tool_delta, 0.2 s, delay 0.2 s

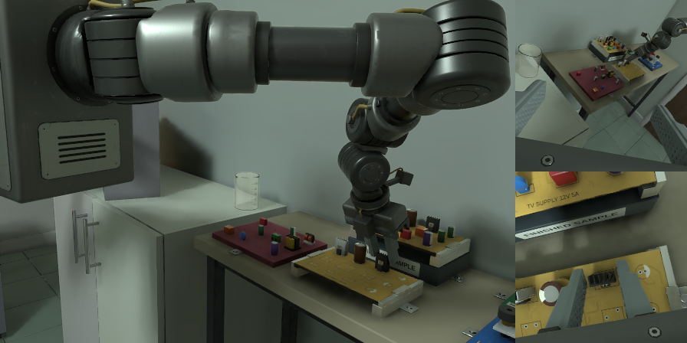R 258 322 790, 34 89 29, 65 0 -76, 33. L -427 54 1134, 94 28 -17, -13 -17 -98, 110. Base. Camera 387, 1 21 98, 100 -3 0

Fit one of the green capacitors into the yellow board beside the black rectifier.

R524437463500500500500 L500500500 B500500500
